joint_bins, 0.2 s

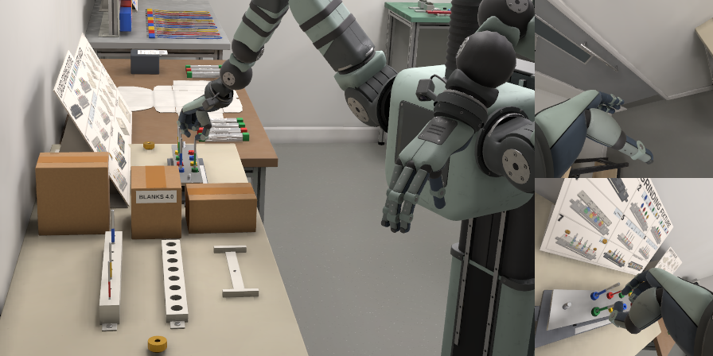R joints 149 16 -64 125 -12 14 14, 287 -592 128, 2 -7 -100, 38 -92 7, 7, tips 15 25 90, 15 53 92, 5 36 62, -8 34 55. L joints 166 55 44 98 80 -13 -43, 470 380 330, 0 0 -100, -97 -23 0, 81, tips 13 10 103, 18 -89 104, 3 -89 105, -11 -90 102. Torso joints 727. Base. Camera 1155 1148 718, -49 -80 -33, -86 51 4

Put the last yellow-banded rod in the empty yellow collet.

127 114 143 137 128 133 129 22 128 128 128 128 128 128 128 128 128 128 128 128 128 128 128 128 128 128 128 255 128 128 128 128 128 128 128 128 128 128 128 128 128 128 128 128
